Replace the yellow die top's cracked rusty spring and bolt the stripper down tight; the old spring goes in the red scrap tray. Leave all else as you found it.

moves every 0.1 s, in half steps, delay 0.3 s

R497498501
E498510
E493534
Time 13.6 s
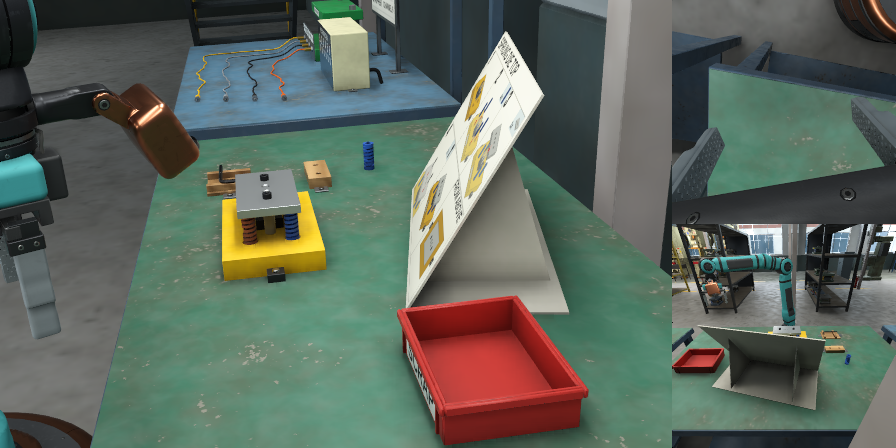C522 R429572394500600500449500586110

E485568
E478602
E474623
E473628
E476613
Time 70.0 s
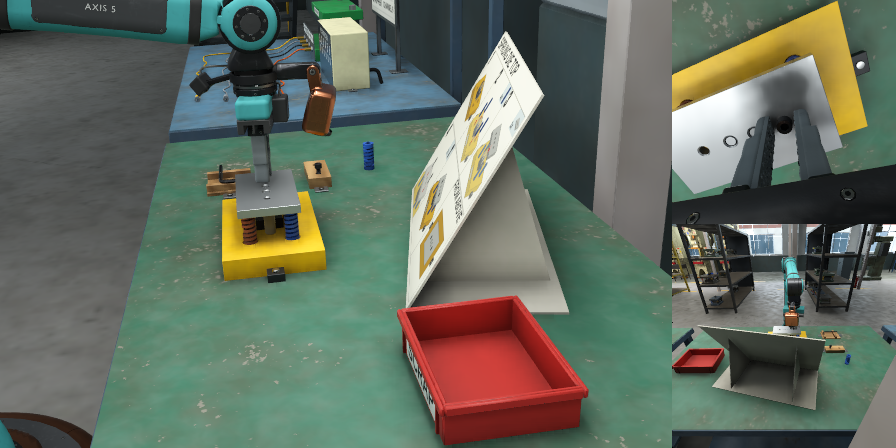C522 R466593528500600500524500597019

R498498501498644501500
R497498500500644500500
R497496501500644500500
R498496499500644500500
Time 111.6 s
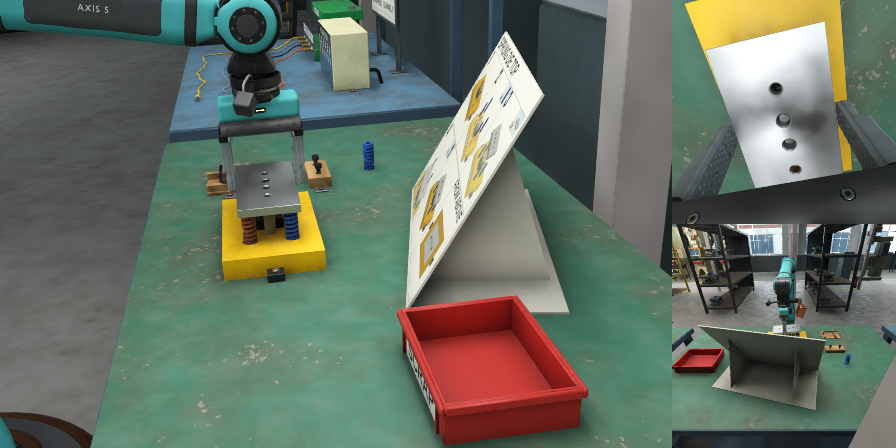C522 R468589510500600502401501487078

R504496450496500500460
R498496486498500500464
hold
R498498500
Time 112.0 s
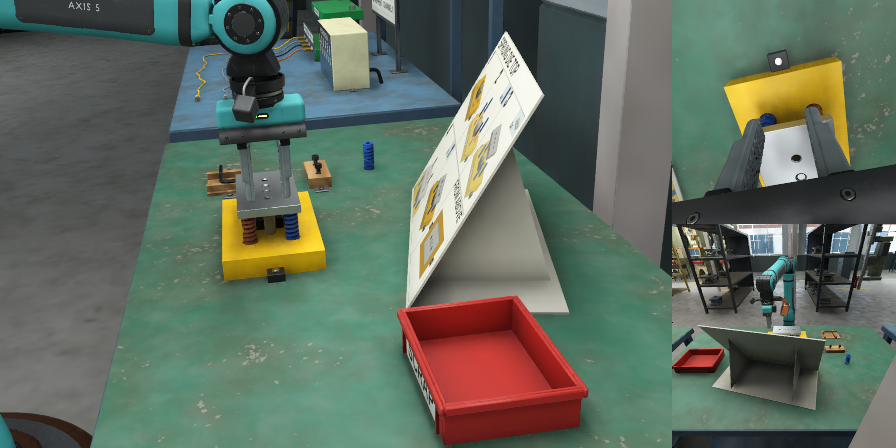C522 R470588493500600501401500488016

R498498502500500500540
R496498520500500500540
R493498543500500500540
R488498565500500500540
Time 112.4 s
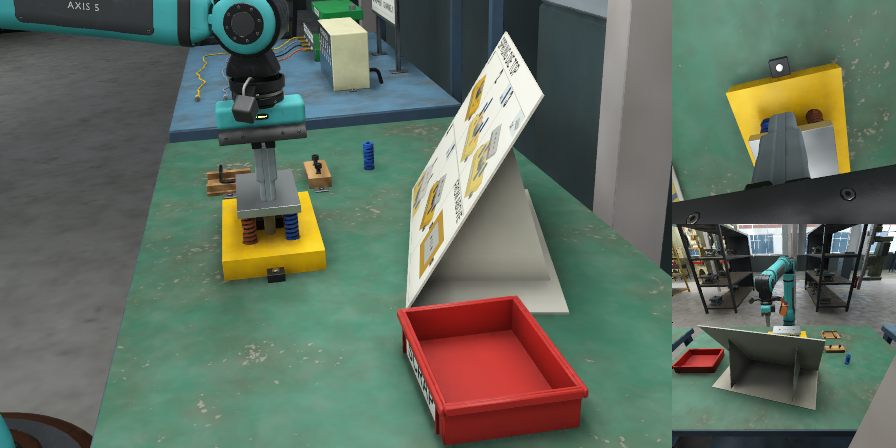C522 R470588492500600500401500487006

R487498575500500500540
R489498575500500498540
R489500575500500498523
R489504575
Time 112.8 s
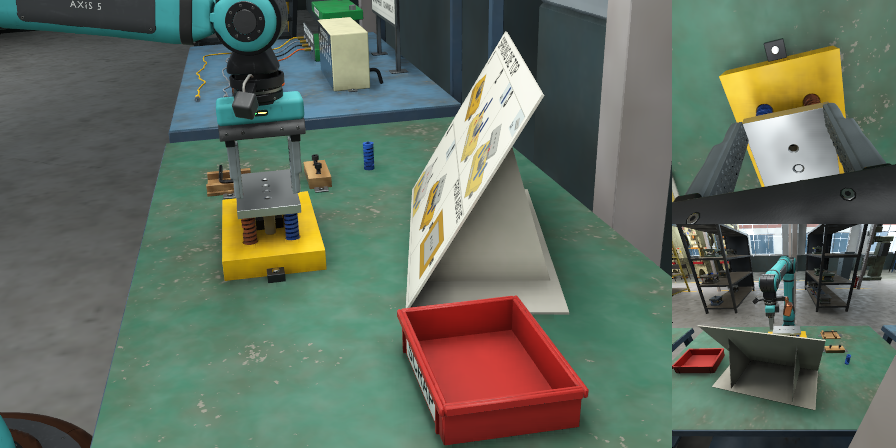C522 R469588501500600500401500488085

R489508573
R491520559
R493530541
R496536520
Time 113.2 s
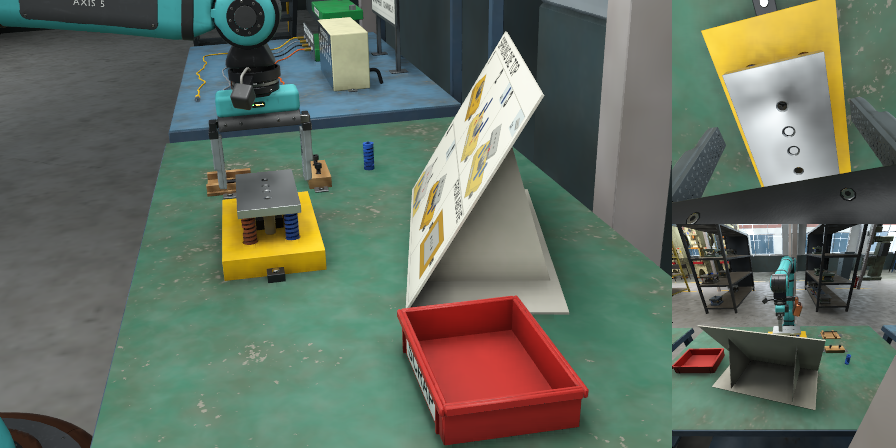C522 R468589513500600500401500488108

R497534508500500500500
R498524502
hold
hold
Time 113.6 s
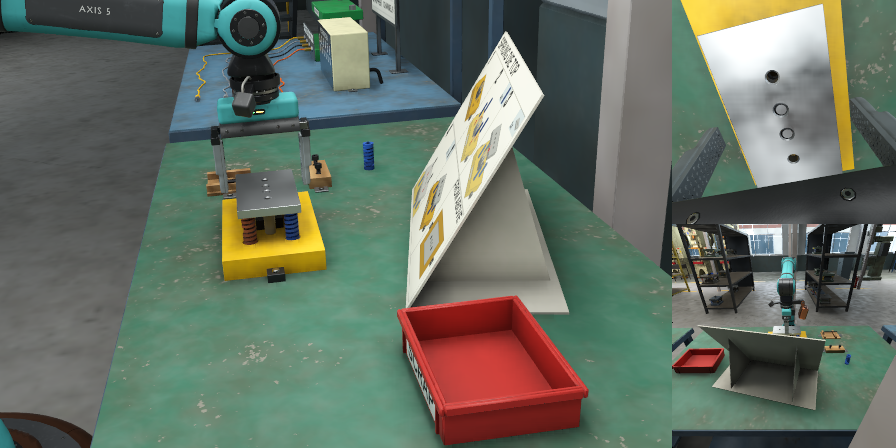C522 R467594518500600500401500488108

R496498500500500500460
R498498500500500500460
R498498500500500500460
R498498500500500500460
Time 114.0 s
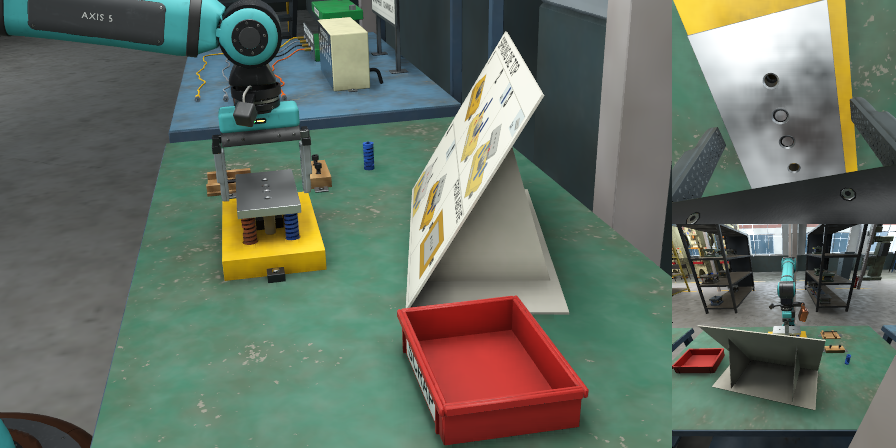C522 R467596518500600500401500488108

R498498500500500500490
R498498500500500500490
R498498500500500500490
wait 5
R498496500
R498494500
R498490500
R498488500
R498486500
R498484500
hold
hold
